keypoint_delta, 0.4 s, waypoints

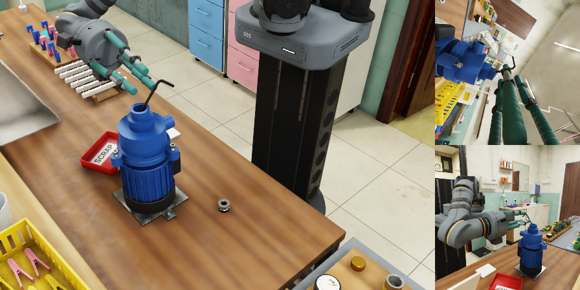R -140 465 745, 60 1 -80, 75 -34 57, 34. Base. Camera 732, 1 64 77, 100 -1 0

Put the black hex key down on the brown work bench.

R520500473499500501499500501
